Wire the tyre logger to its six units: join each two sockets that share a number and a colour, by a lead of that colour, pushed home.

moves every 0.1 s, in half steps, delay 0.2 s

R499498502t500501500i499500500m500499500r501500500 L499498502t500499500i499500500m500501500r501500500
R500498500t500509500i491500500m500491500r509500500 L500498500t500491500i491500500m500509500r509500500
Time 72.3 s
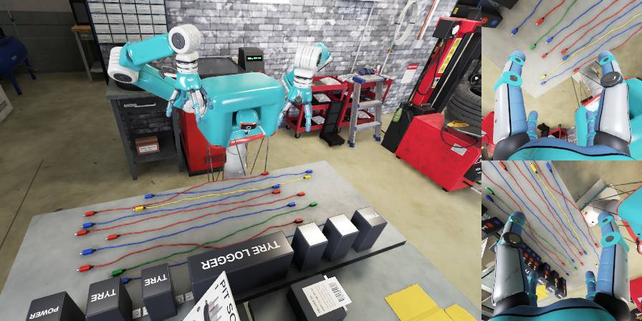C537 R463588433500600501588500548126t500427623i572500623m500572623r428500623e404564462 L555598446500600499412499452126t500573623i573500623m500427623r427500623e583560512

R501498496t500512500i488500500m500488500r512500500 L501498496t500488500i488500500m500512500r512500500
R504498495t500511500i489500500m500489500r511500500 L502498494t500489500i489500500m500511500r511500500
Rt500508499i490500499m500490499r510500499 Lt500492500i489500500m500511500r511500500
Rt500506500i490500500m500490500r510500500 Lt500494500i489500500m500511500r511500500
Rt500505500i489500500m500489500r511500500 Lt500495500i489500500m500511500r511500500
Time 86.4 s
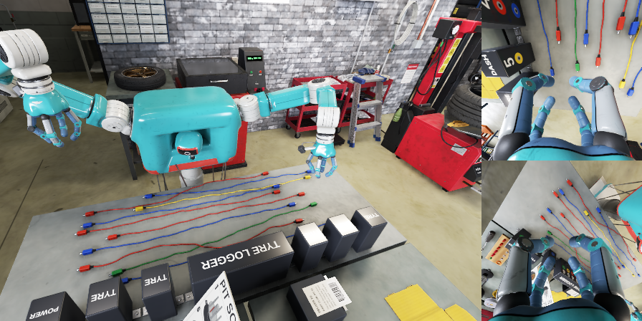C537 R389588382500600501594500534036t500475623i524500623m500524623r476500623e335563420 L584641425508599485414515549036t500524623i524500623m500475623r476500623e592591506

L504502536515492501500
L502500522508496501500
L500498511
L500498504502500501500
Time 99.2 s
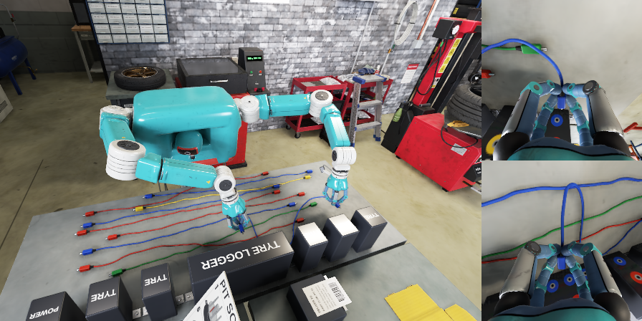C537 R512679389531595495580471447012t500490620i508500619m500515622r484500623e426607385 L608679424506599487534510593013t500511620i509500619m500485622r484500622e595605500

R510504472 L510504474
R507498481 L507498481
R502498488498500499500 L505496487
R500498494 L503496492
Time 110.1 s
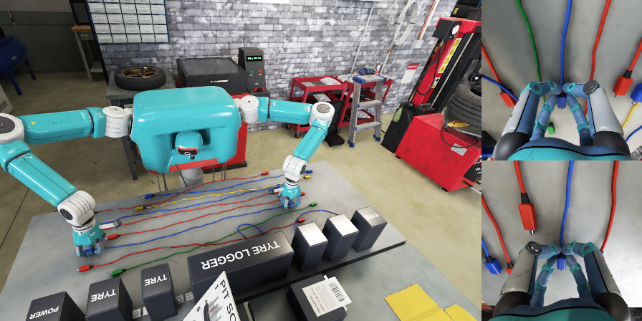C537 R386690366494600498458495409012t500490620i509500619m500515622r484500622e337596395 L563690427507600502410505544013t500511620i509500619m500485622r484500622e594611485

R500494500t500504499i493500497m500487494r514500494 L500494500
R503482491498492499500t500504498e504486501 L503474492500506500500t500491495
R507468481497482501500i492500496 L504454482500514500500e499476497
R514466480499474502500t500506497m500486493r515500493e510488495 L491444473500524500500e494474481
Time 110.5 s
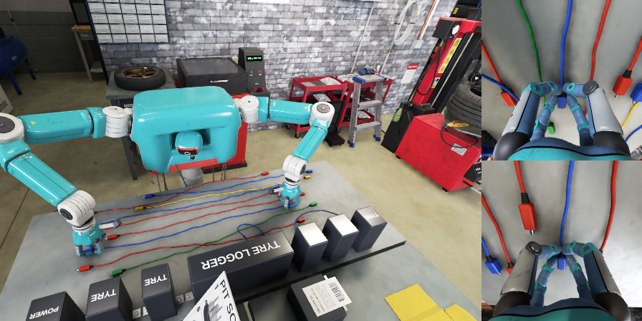C537 R387689366494600498459495409012t500490621i509500620m500515622r484500622e337596395 L563689427507600502411505545012t500511620i508500619m500485622r484500622e594611485

R519474484499466502500 L474448467501532498500
R519482488499462502500 L457466465501536498500
R523482489500462500500 L447478464499538497500
R524488494499464502500 L442490468499538497500
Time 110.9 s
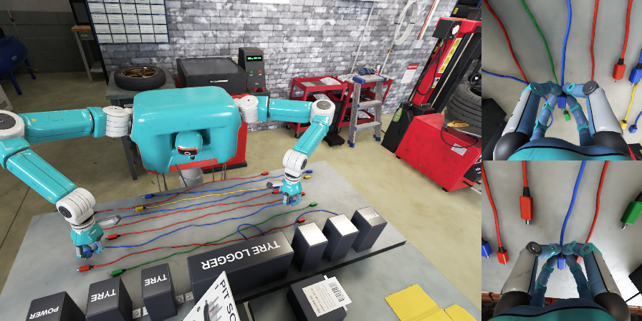C537 R390684361493600495479494402012t500490621i509500620m500516622r484500623e339593394 L560678420508600501421505561012t500511620i508500619m500485622r484500622e593607481

R523490496499464502500 L439494469501536498500
R523490496497462501500 L439496469501536498500
R523490496498462499500 L437496468498538499500
R523490496500462500500 L437496468498538499500
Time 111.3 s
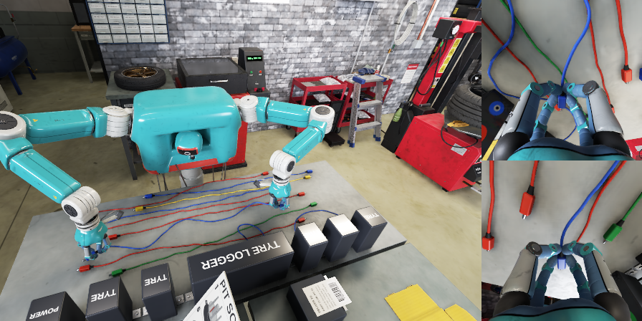C537 R395681359494600493507493400012t500490621i509500620m500516622r484500623e342593392 L547677413509600499441506580012t500511620i508500619m500485622r484500622e589608470

R521490495499464502500e516494491 L437496468498536499500e467502445
R521492495497464501500e518490492 L437498468499536497500
R522492498498462499500e514498492 L439498469499538497500
R522492498498462499500e511498493 L438498471498538499500
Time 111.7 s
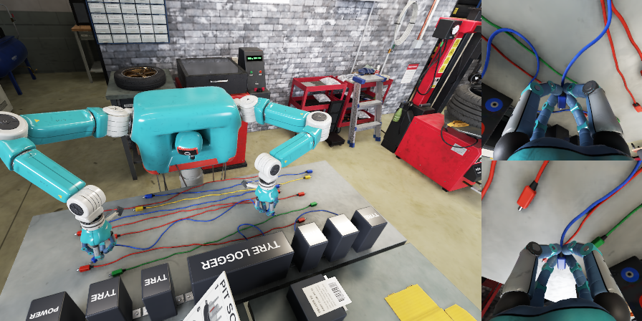C537 R400680358495599490534493406012t500490621i509500620m500516622r484500623e345592390 L534677405509599495465507594012t500511620i508500619m500485622r484500622e583610458

R523492496498462499500e511498493 L437496468498538499500
R524492494498462499500e514500492 L437498468498536499500
R522494493497464501500e512504492 L439498469498536499500
R522494491497464501500e512504492 L439498469498538499500
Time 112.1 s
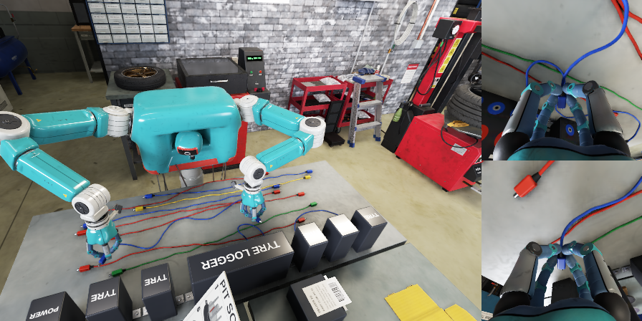C537 R405679357499599488559491420012t500490621i509500620m500516622r484500623e347591389 L520677398509599492493508599012t500511620i508500619m500485622r484500622e574611447

R524494492498462499500e516500491 L440498467498538499500
R524498487498462499500e517504489 L444504460496536499500
R524504481498464499500 L455510456496536499500
R524514470500472500500 L477522453498528499500
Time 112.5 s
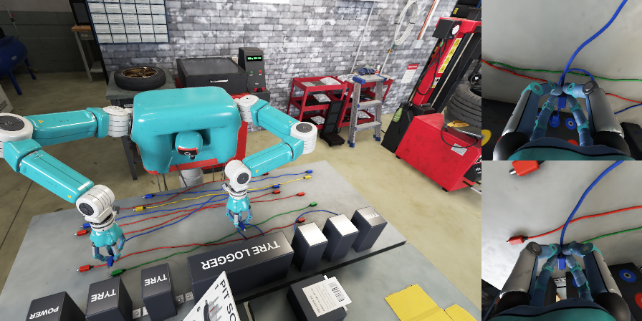C537 R410678355502599486579490440012t500490621i509500620m500516622r484500623e350592387 L507677391507599489521509597012t500511620i508500619m500485622r484500622e565612438

R521520461500482500500 L501528451498518499500
R516518461500490500500 L512522455498510499500
R512508466498494499500 L512510466500506500500
R509500476 L508502477
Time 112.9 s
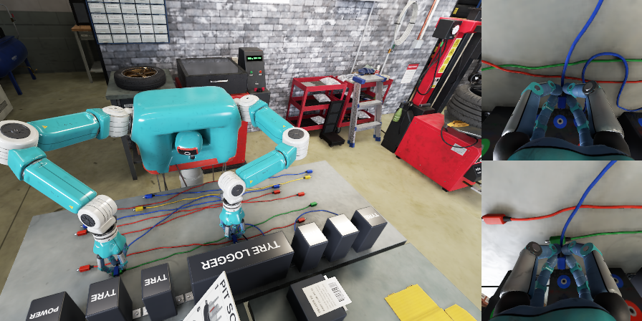C537 R415682347504599487589491455012t500490621i509500620m500516622r484500623e355595384 L504682380505599487538510592012t500511620i508500619m500485622r484500622e557615433

R506498485 L506500485
R503498491 L503498491
R502498494 L502496494
hold
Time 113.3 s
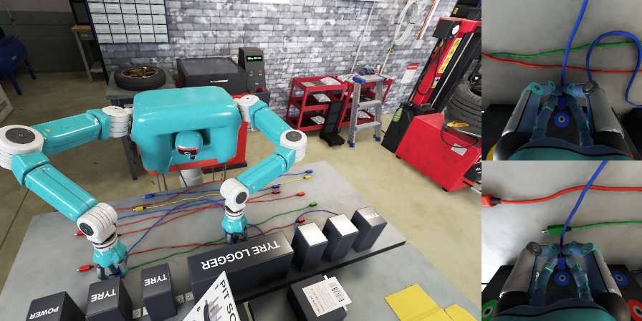C537 R417683342504599486590490457012t500490621i509500620m500516622r484500623e358597382 L506684375505599487540510591012t500511620i508500619m500485622r484500622e555617432

L500496500
R499496502
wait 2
R483490511502500501500
R463484520
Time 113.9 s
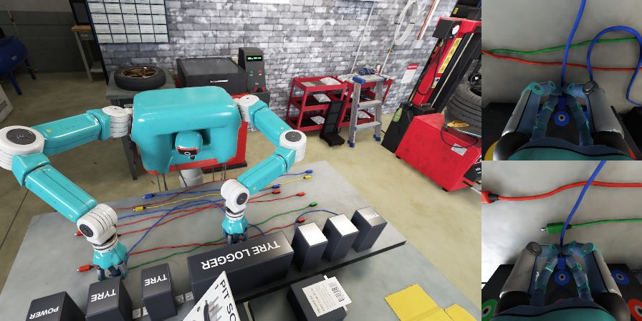C537 R417683342504599486590490457012t500490621i509500620m500516622r484500623e359597381 L506683374505599487540510591012t500511620i508500619m500486622r484500622e555617432

R439482516504498500500
R424486504508498501500e451488529
R418496485509498503500
R427506471508498503500
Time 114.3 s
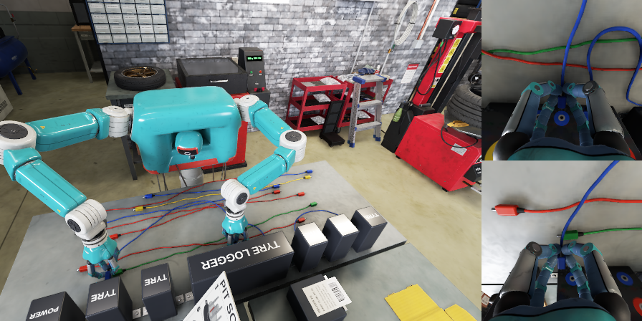C537 R408680344504599489590491457012t500490621i509500620m500516622r484500623e352596385 L506683374505599487540510591012t500511620i508500619m500486622r484500622e555617432

R453528478
R482540491502498501500
R498532499
R502518501
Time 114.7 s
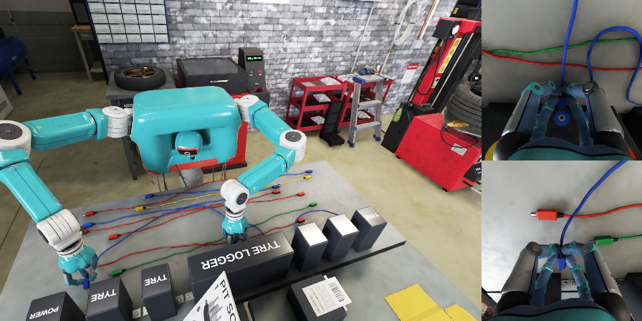C537 R395685340503600493590495458012t500490621i509500620m500516622r484500623e347597388 L506683374505599487540510591012t500511620i508500619m500486622r484500622e555617432

hold
hold
hold
hold
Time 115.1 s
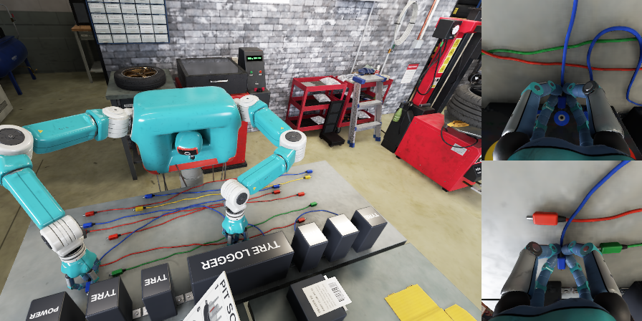C537 R395688340503600494591495458012t500490621i509500620m500516622r484500623e348600386 L506683374505599487540510591012t500511620i508500619m500486622r484500622e555617432

Rt500501499i497500498m500491496r510500495
Rt500492501i508500502m500501499r499500499
Rt500486502i515500503m500508501r492500500
Rt500486502i515500503m500509501r491500501
Rt500492501m500509501r491500501
Rm500504500r496500500
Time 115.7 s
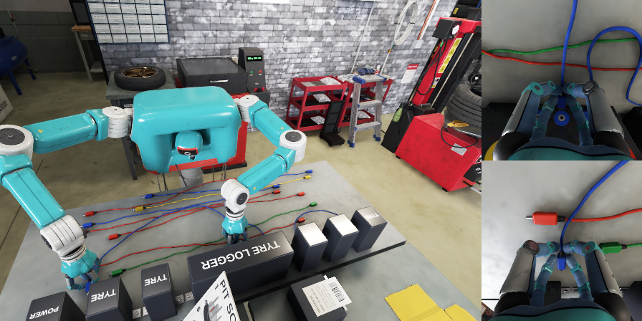C537 R395688340503600494591495458022t500483622i515500621m500518622r482500622e348600386 L506683374505599487540510591012t500511620i508500619m500485622r484500622e555617432

Ri501500500m500501500r499500500
hold
R499498502
R499500502
R499502502
R499504502
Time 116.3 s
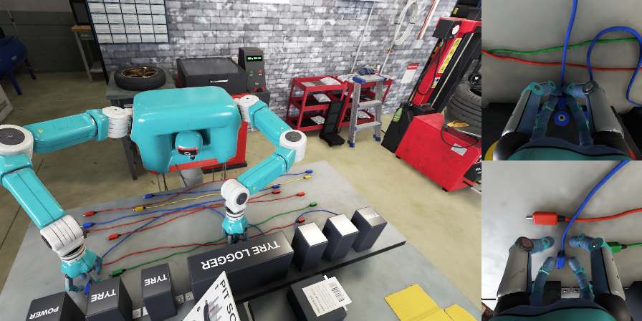C537 R395688340503600494591495458036t500475623i525500623m500525623r475500623e348600386 L506683374505599487540510591012t500511620i508500619m500485622r484500622e555617432

R499504502
R500504500
hold
R501500503
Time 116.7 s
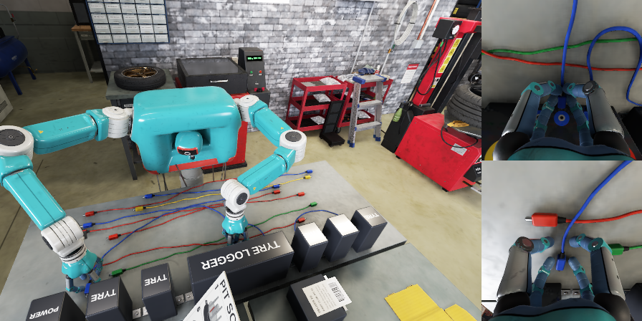C537 R395690340502600494591495458036t500475623i525500623m500525623r475500623e348601386 L506683374505599487540510591012t500511620i508500619m500486622r484500622e555617432

hold
Ri501500500
R500500500500502500500t500503500i497500500m500496500r504500500
R503498499500514500500t500511500i489500500m500488500r512500500
R505496498498524499500
R505496498498522499500t500503499i495500499m500494498r506500498
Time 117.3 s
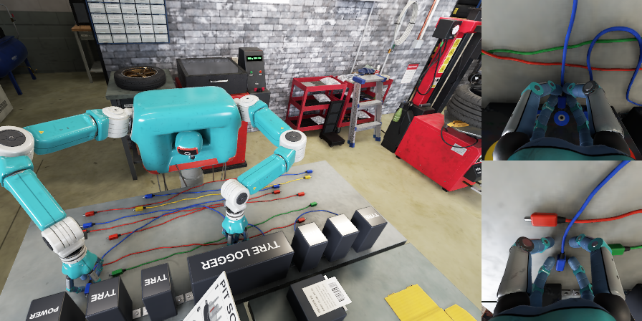C537 R395690340502600494590495457033t500477623i523500623m500523623r477500623e348601386 L506683374505599487540510591012t500511620i508500619m500485622r484500622e555617432

R503496499500514500500t500506496i489500494m500487493r513500493
Rt500510493i483500489m500481488r520500488
R500496500t500511494m500480488r520500488
Ri488500493r520500489
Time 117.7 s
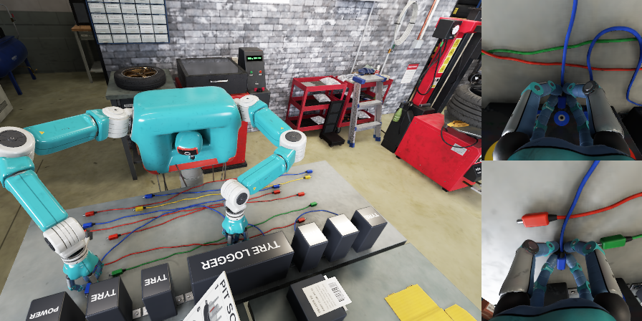C537 R396690339501600493583495445016t500486621i511500620m500516622r484500622e349601385 L506683374505599487540510591012t500511620i508500619m500486622r484500622e555617432

Rm500482490
R499494504t500506497i489500494
R496474511e492478510
R496450522498498499500t500504498i492500496m500484492r517500491
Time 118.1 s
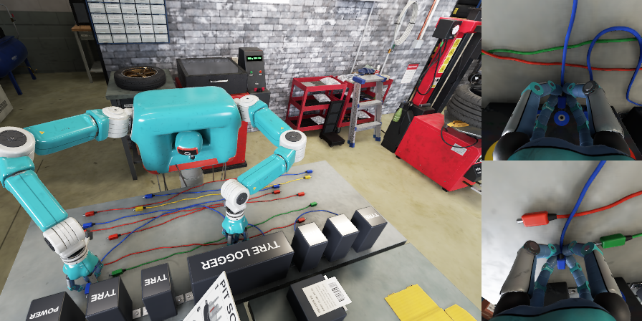C537 R396690339501600493583495445012t500490619i509500619m500515622r484500622e349601385 L506683374505599487540510591012t500511620i508500619m500485622r484500622e555617432

R516438542496492499500t500502499i495500497m500487494r514500493
R539440557494486500500
R568464559492482499500t500503499i494500497
R585494548492480497500
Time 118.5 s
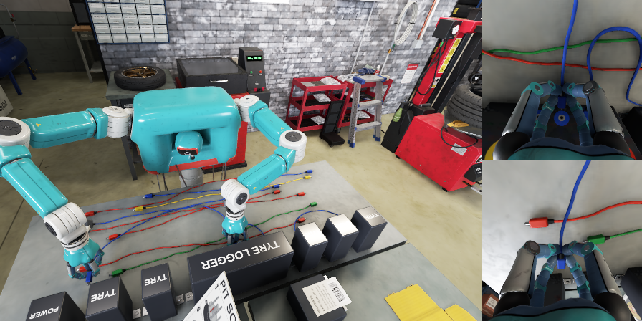C537 R398680345503600491585493448013t500489619i509500619m500515622r484500622e346595388 L506683374505599487540510591012t500511620i508500619m500485622r484500622e555617432

R571518511494486498500
R544526474498492499500
R525522460r515500493e536516477
R515510465e527510484
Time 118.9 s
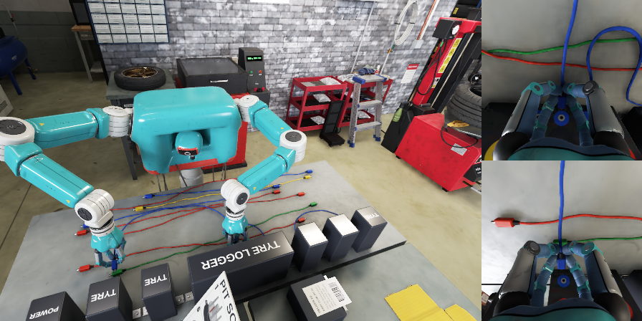C537 R413680351504599487591490459013t500489620i510500619m500515622r484500622e351594386 L506683374505599487540510591012t500511620i508500619m500486622r484500622e555617432

R509502476e516506491
R506498483e513502494
R504498489i493500497
R502496494498500499500
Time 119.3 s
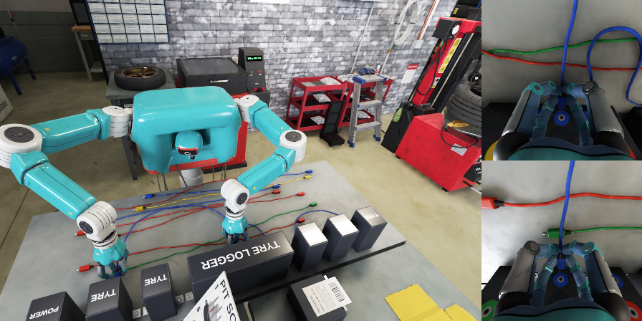C537 R416683344505599487591490460013t500489620i510500619m500515622r484500622e358596382 L506683374505599487540510591012t500511620i508500619m500486622r484500622e555617432

R501496498
hold
R500498500
Rt500504498
hold
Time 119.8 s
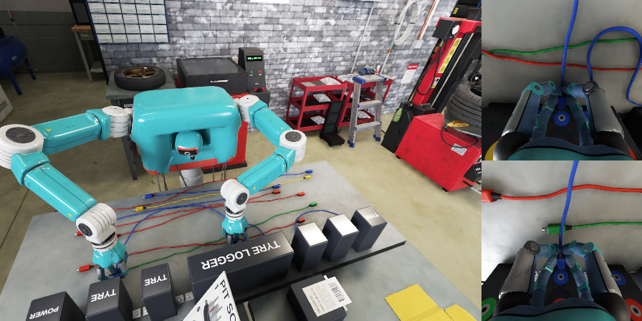C537 R417682342505599487591490460013t500489620i509500620m500515622r484500623e359597382 L506683374505599487540510591012t500511620i508500619m500486622r484500622e555617432

hold
R483490513502500501500m500486493
R463484520
R439482514504500501500
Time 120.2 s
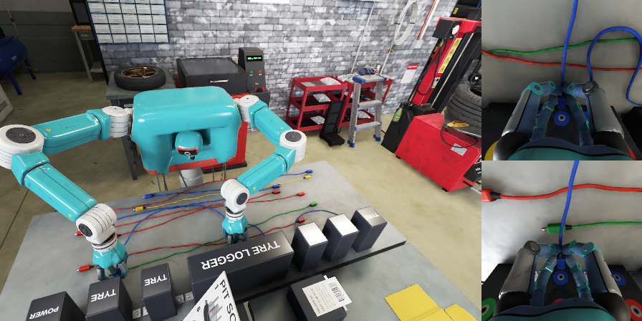C537 R417683342505599487591490460013t500489620i509500620m500515622r484500623e359597382 L506683374505599487540510591012t500511620i508500619m500486622r484500622e555617432

R423486500508502503500
R420498481508502503500
R429510467508502503500
R456528475
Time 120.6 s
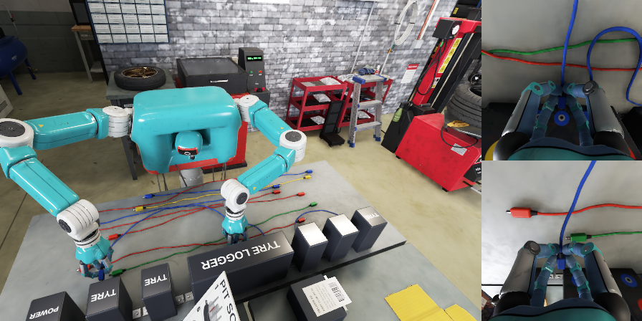C537 R403680343503599491591493458013t500489620i509500620m500515622r484500623e350595386 L506683374505599487540510591012t500511620i508500619m500486622r484500622e555617432

R484540492502500501500e507514492
R497534501
R502516501
L499498502
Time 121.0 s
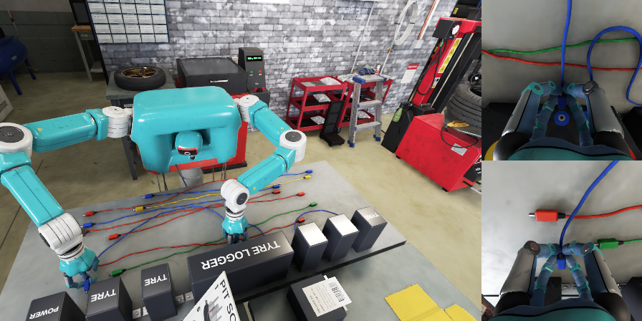C537 R395687339502600494591495458013t500489620i509500620m500515622r484500623e348599387 L506683374505599487540510591012t500511620i508500619m500486622r484500622e555617432

hold
hold
R499498502t500502499i495500497m500488494r513500494
R499498502t500496501i503500500m500497498r505500497
Rt500489503i512500503m500506501r495500500
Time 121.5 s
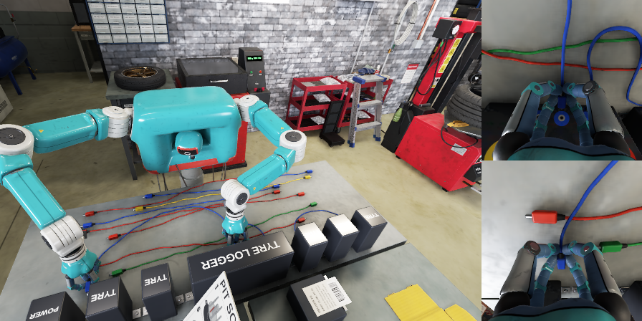C537 R395688339502600493591495458013t500489620i509500620m500515622r484500623e349599386 L506684374505599487540510591012t500511620i508500619m500485622r484500622e555617432

Rt500487503i515500503m500509501r492500500
Ri513500503m500510501r492500501
Ri507500502m500506501
hold
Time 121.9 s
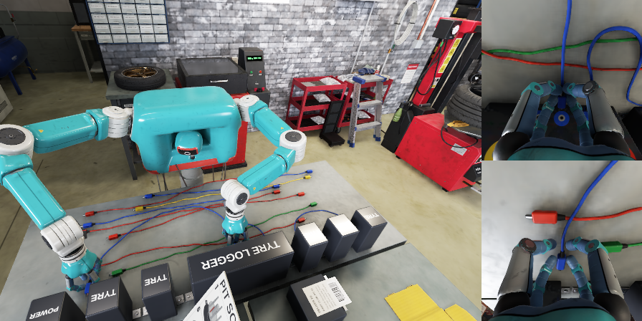C537 R395689339502600493591495458030t500478623i520500622m500521623r479500623e348599386 L506684374505599487540510591012t500511620i508500619m500486622r484500622e555617432

Ri501500500r499500500
Rm500499500
R499498502
R499500502
R499504502
R499504502
R499504502
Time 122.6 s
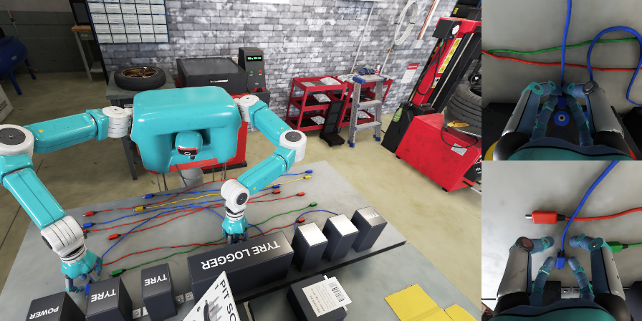C537 R395689339502600493591495458036t500475623i525500623m500525623r475500623e349600386 L506684374505599487540510591012t500511620i508500619m500486622r484500622e555617432

R500502500
hold
hold
R503498499504512501500t500504500i496500500m500495500r504500500
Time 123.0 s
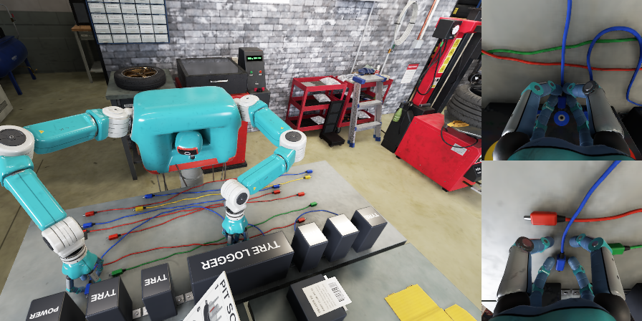C537 R395690339502600493591495458036t500475623i525500623m500524623r475500623e349600386 L506683374505599487540510591012t500511620i508500619m500486622r484500622e555617432

R505494498506522502500t500512500i489500500m500488500r512500500
R505494498504520501500i489500500m500491500r512500500
R502494501503512499500t500506498i491500497m500490496r509500497
Rt500508495i485500492m500484491r515500491
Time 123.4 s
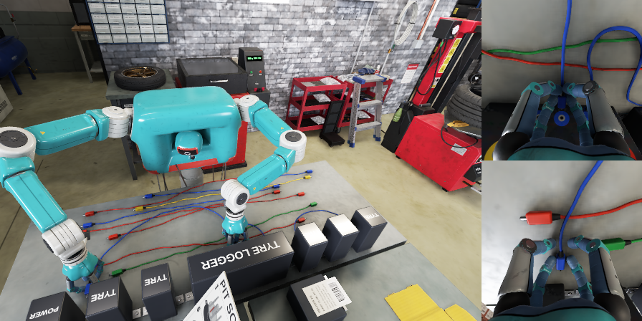C537 R396690339501600496586498449023t500482623i519500623m500518624r480500624e350600385 L506684374505599487540510591012t500511620i508500619m500486622r484500622e555617432

Rt500511493i482500489m500478487r520500487
Rt500511494m500479488r521500488
hold
R499492504
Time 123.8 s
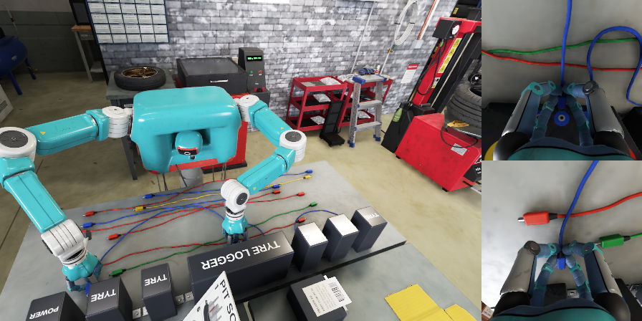C537 R396689339501600497584497446013t500489620i509500619m500515622r484500622e351601385 L506684374505599487540510591012t500511620i508500619m500486622r484500622e555617432

R496474511
R496452522499498502500
R515440542496492500500
R541442556490486498500
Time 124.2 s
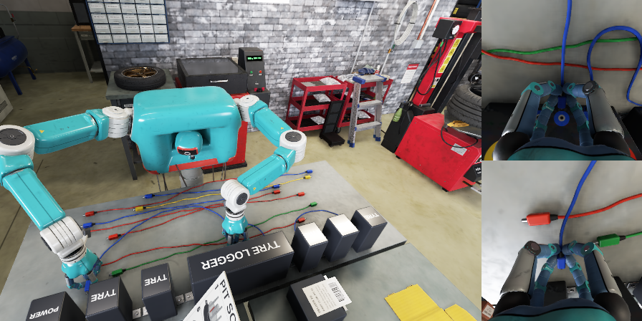C537 R396686340501600497584498446012t500489620i509500619m500515622r484500622e350599385 L506684374505599487540510591012t500511620i508500619m500485622r484500622e555617432

R571466556489482496500e510474502
R587494541489480496500e534488483
R571516505492486497500e546506472
R544526474494492498500
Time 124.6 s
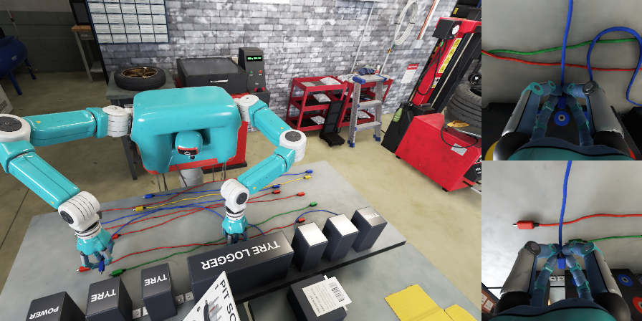C537 R407677351503599490590493456012t500489620i509500619m500515622r484500622e347593388 L506683374505599487540510591012t500511620i508500619m500486622r484500622e555617432

R523522461
R513512464
R510502474
R506498483
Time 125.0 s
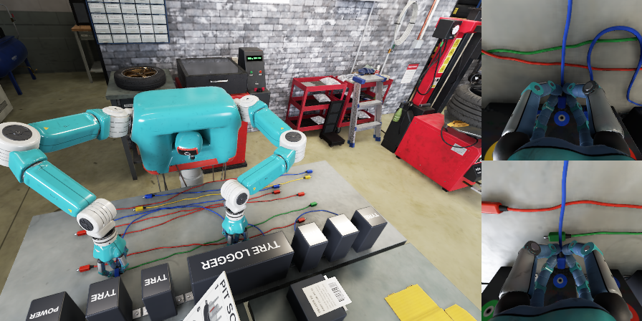C537 R416682345505599487592490461012t500489620i509500619m500515622r484500622e356596383 L506684374505599487540510591012t500511620i508500619m500486622r484500622e555618432

R503496491
R502498494
hold
R500496500
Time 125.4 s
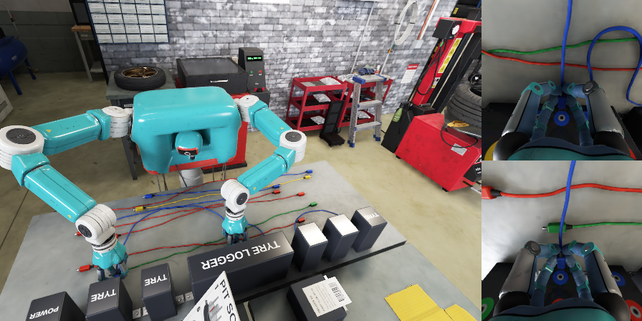C537 R417683341505599487592490461012t500489620i509500619m500515622r484500622e359597381 L506683374505599487540510591012t500511620i508500619m500486622r484500622e555617432

hold
hold
hold
R503500491496502499500 L504496489
R508502479491504497500 L509496476
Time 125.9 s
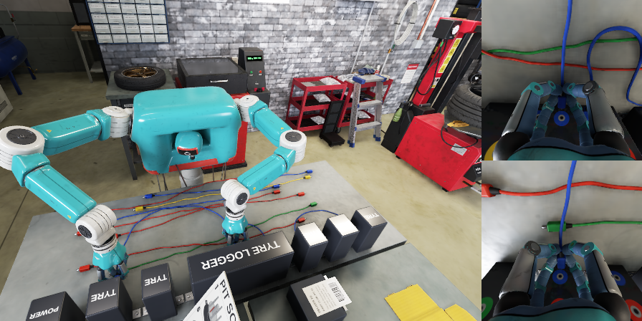C537 R417683341505599487592490461012t500489620i509500619m500515622r484500622e359597381 L506684374505599487540510591012t500511620i508500619m500486622r484500622e555618432

R509502476489506496500 L512496473500498500500
R508500479491504497500 L511496476
R506498485494502498500 L506494483
R504498489 L505496487
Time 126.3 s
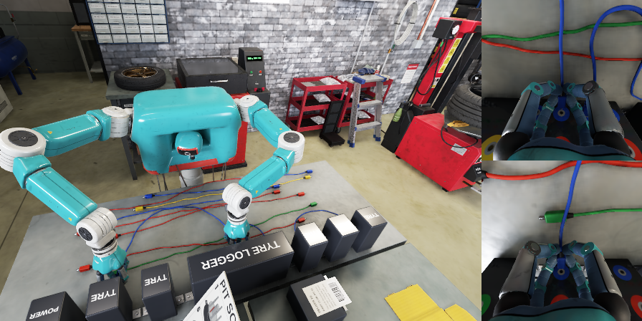C537 R419683337507598481590486459012t500489620i509500619m500515622r484500622e360598381 L508683369505599488539510592012t500511620i508500619m500486622r484500622e553618431

R503498491 L504498489
R503498492 L503498492
R503498492 L505496491
R503498491 L505496491
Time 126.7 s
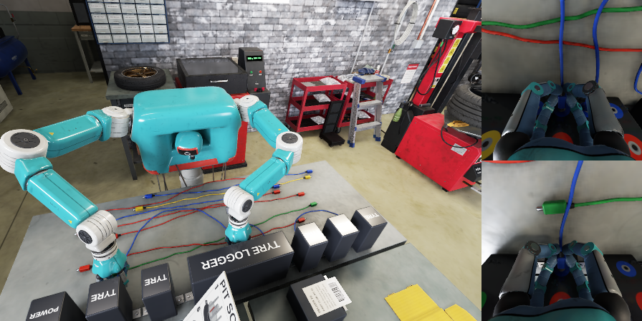C537 R420684334507598480590485459012t500489620i509500619m500515622r484500622e362599380 L509683367505599488539509591012t500511620i508500619m500486622r484500622e551618430

L505498493
L505498493
Lr521500489
hold
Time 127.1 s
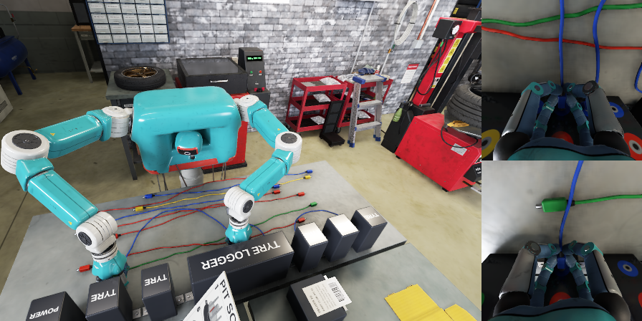C537 R420684333507598480590485459012t500489620i509500619m500515622r484500622e363600380 L509683366505599488539509591012t500511621i508500619m500486622r484500622e551619430

Ri486500492m500478487r522500488 Li487500493m500522488r522500488
R503494492t500518487i474500480m500466474r534500475 L505496491496498499500t500481487i476500481m500533474r534500475
R505494487t500526478i466500466m500458459r542500460 L507496488t500473478i467500467m500541459r542500459
R507494481m500458458r542500459 L510496484494500498500i468500468r542500460
R509494476 L512496479491500497500t500475479i469500469m500541460
R509496476 L512496479r541500461
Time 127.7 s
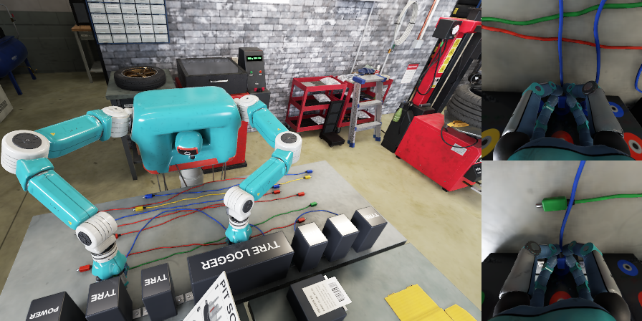C537 R420684333507598480590485459011t500490619i508500619m500514622r484500622e363600379 L509683366505599487539510592011t500510620i507500618m500486622r484500623e550619430

R508494477 L511494481492500497500
hold
L512494479
R508494477
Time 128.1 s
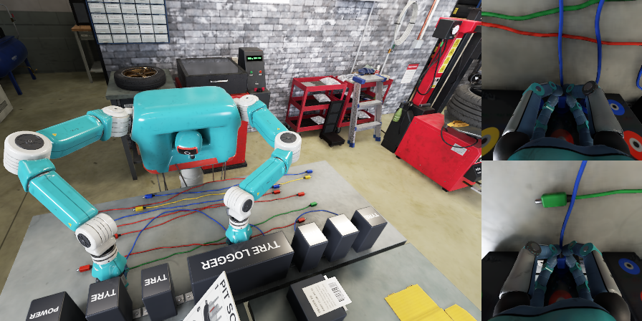C537 R420684332506598481590486459011t500490619i508500619m500514622r484500622e364601379 L510683365506599484540512591010t500510620i506500618m500486623r484500623e551619430

hold
hold
R506494485e504492500 L509496486
R502496494 L504496495
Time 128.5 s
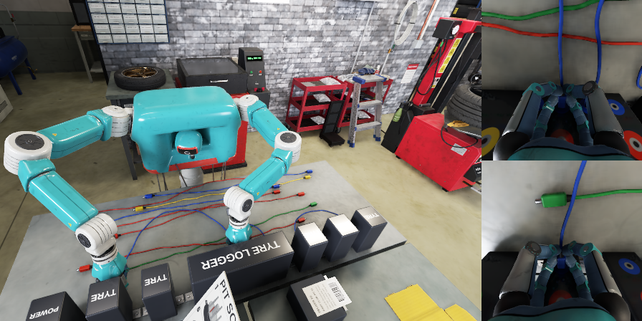C537 R421684332506598481590486459011t500490619i508500619m500514622r484500622e364601379 L510683365506599484540512591010t500510620i506500618m500486623r484500623e551619430

R500498500 L500498500
R499498504 L499498504i469500469m500541459r542500460
L499498504
hold
